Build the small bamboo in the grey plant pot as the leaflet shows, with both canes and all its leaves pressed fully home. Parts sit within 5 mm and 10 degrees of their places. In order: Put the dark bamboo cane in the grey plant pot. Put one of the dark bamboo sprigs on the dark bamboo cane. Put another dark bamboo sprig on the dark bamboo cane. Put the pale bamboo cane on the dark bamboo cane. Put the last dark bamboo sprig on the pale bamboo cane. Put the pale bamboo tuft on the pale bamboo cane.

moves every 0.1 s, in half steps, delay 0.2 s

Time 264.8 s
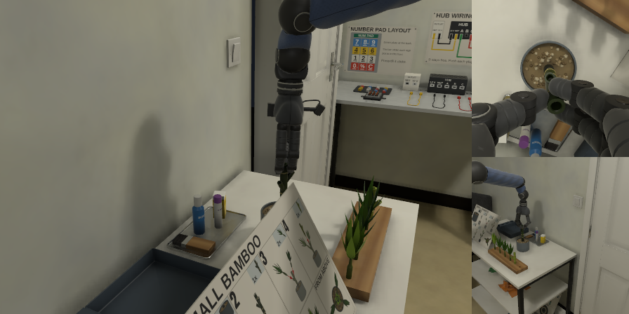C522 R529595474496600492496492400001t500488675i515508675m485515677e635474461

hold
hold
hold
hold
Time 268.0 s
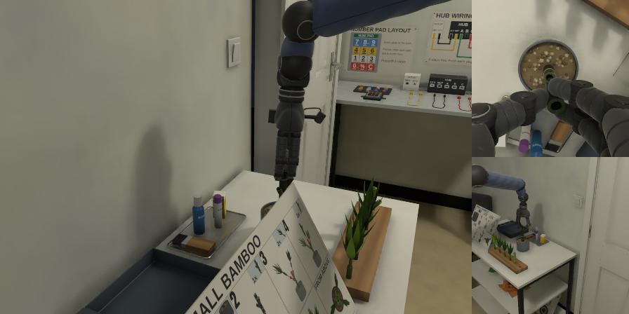C522 R529599474493599491495491401001t500488675i515507675m485515678e638478462

R503518498
hold
R502498499
hold
R503500498
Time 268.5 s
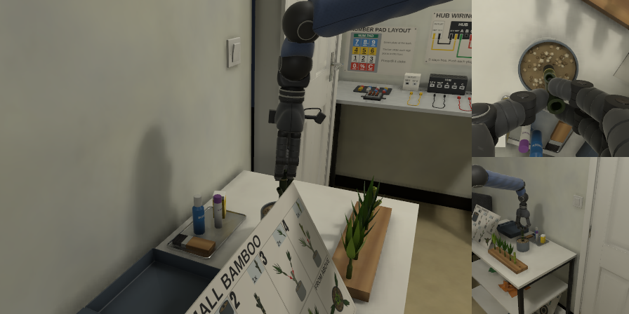C522 R529599474493599491495491401001t500487675i515507675m485515677e638478462

hold
hold
R503500498
R503500498
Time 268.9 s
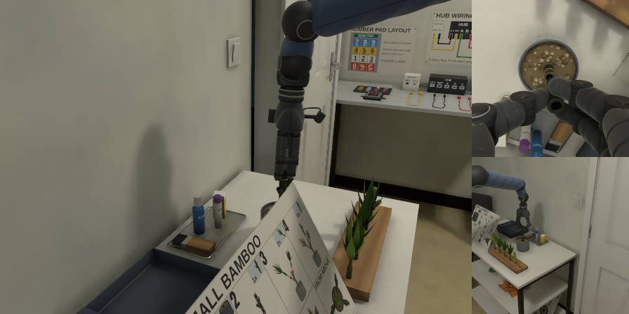C522 R529599474493599491495491401001t500487675i515507676m485515678e638477462

R503498498
hold
R503496498
R503494498
Rt500508497i500496499m500491497
Rt500506498i500498500m500493498
hold
R503496498i500498499
Rm500492497
R503494498
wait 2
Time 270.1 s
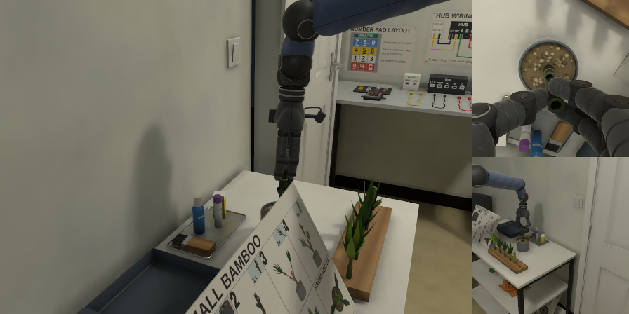C522 R529598474493599492495491401003t500486676i515507676m485517678e638477462

Rt500506498m500493498
Rt500502499i500499499m500497499
Rt500499500i500501500m500501500
Rt500498500i500502500m500502500
Rt500497500i500504500m500503500
Rt500496500i500505500m500504500
Rt500491500i500515501m500509499
Ri500517501m500509499
Ri500518502m500506500
Rt500497500i500507501m500499500
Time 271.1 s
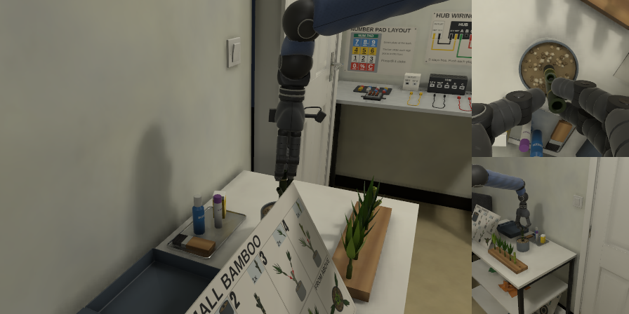C522 R529598474493599492495491401017t500480676i515516677m485523678e638477462

Ri500500501
Rt500499501i500496500
Rm500498500
hold
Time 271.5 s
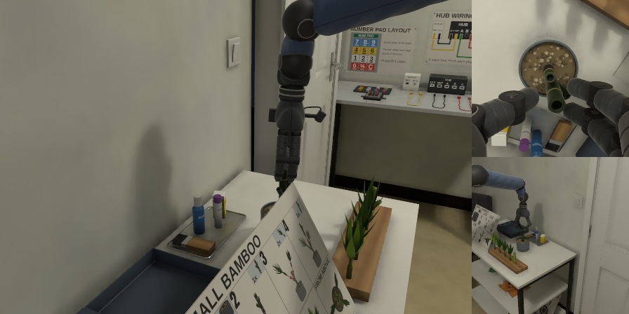C522 R529598474493599492495491401028t500475676i515526678m485525678e638477462

hold
R504476499
R508458502500498500500t500496500i500504500m500504500
R517446504500488500500t500493500i500507500m500507500
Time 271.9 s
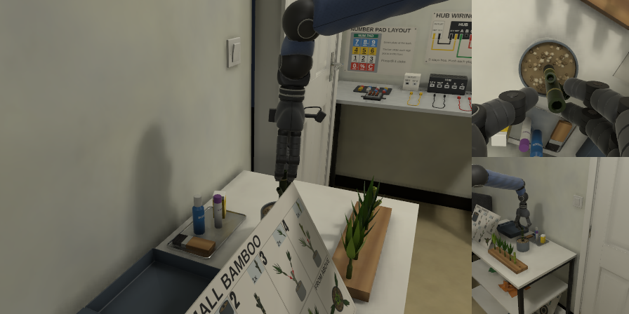C522 R529597474493599492495491401026t500475677i515524678m485524678e639476462

R527452504498476497500
R536466508493458493500
R541484509490444488500
R539494508487442487500e446482483
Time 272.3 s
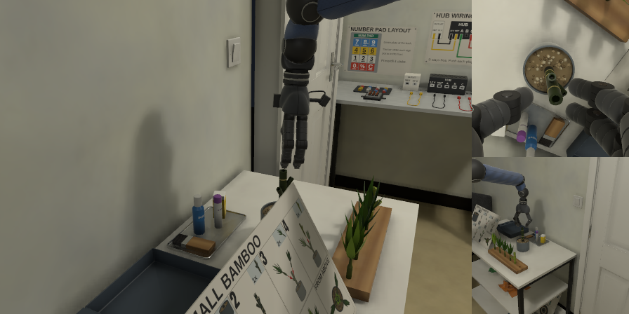C522 R534588475497599489512489401039t500468677i515530678m485530678e640468459

R532496505484446486500
R529496505482450488500
R528496503482448490500
R528496503478448493500
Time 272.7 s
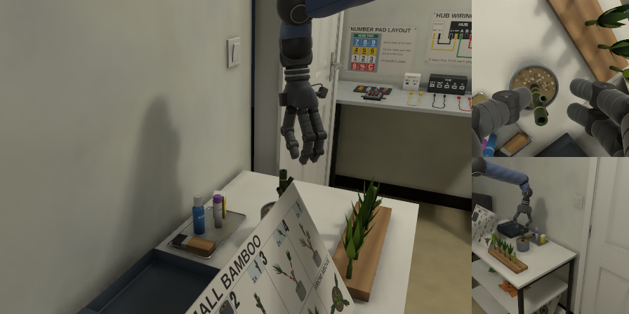C522 R541588477512597480548477415040t500468677i515531678m485530678e629462455

R529496505477444494500
R529496505473440496500
R532496505473438499500
R535496506471440502500
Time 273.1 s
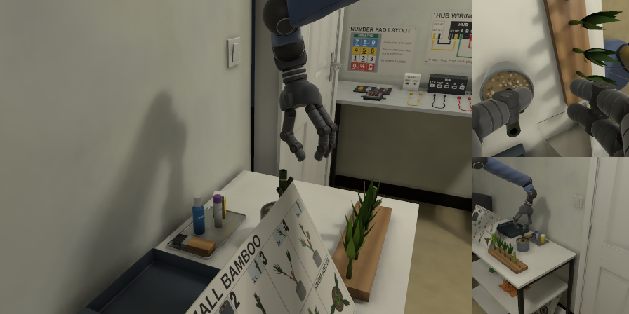C522 R548588478526592471575462446040t500468677i515531678m485530678e612456446

R535496506472440509500
R537494505473440513500
R539494505476440518500
R539494505475440521500
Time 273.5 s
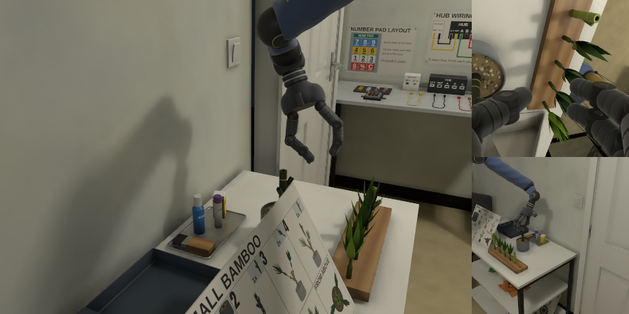C522 R555587480535587466591460492040t500468677i515531678m485530678e600451438

R539494505476440522500
R540494507476442522500
R546494508476442522500
R549496509478442521500
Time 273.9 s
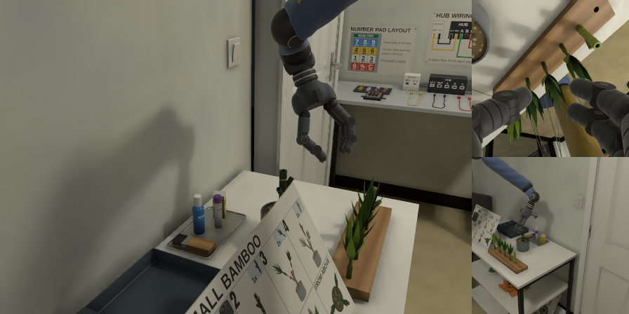C522 R562587481535587466590478537040t500468677i515531678m485530678e601445435

R553504504480446520500
R552514500482456516500e513502508
R541526493489474509500
R526530488
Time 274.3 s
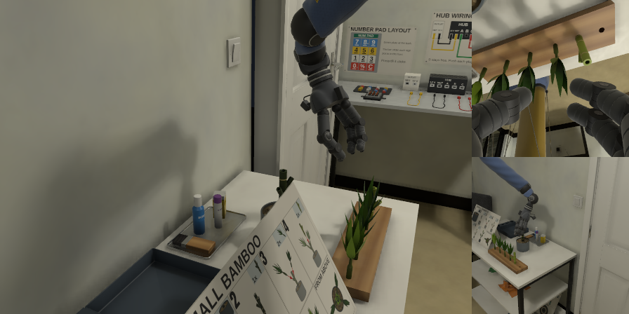C522 R573589483535587466571498571040t500468677i515531678m485530678e605440434

R512520490
hold
R502496496
hold
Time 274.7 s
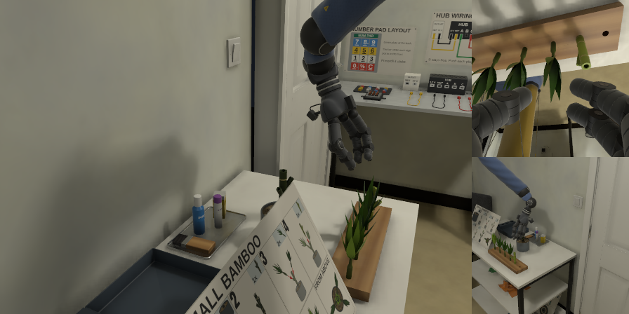C522 R576594481536587466568500573040t500468677i515531678m485530678e607442436

hold
R503500498
R510512493501500502500
R518528488
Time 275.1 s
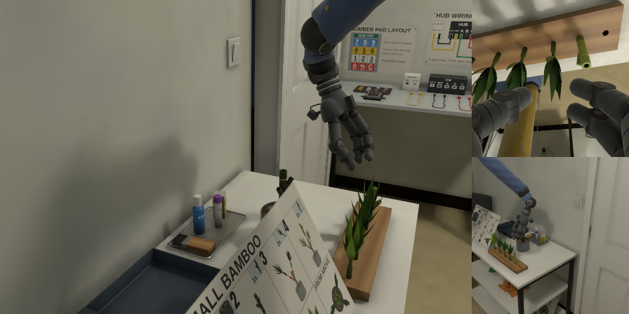C522 R576593481536587466568500573040t500468677i515531678m485530678e607442436

R526540485499500503500
R527546483
R526548481
R521544481
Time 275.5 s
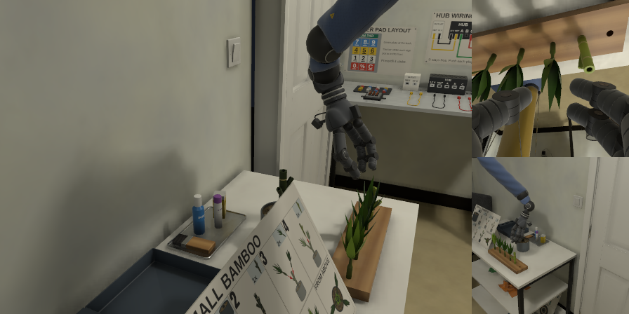C522 R580602478535587466568502573040t500468677i515531678m485530678e610445439

R518534484
R515526486
R512518490
R509510492
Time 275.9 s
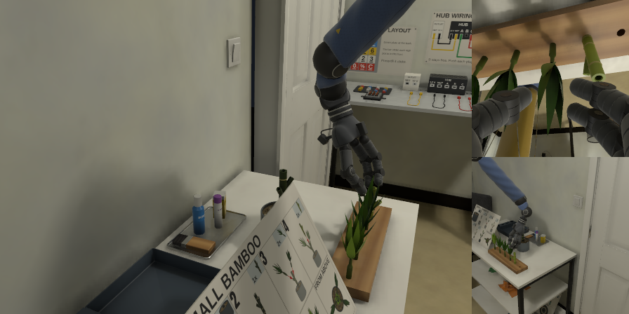C522 R583610475535587466568501573040t500468677i515531678m485530678e612448443

hold
hold
hold
R502498499t500506500i500495500m500495500
hold
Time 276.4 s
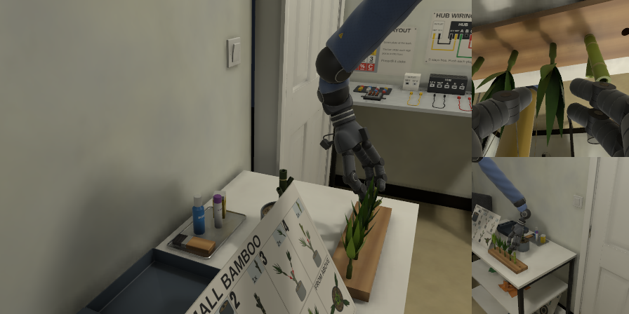C522 R584612474535588466568501573040t500468677i515531678m485530678e613449443

Rt500506500
Rt500506500i500495500m500495500
Rt500506500i500495500m500495500
Rt500501500m500499500
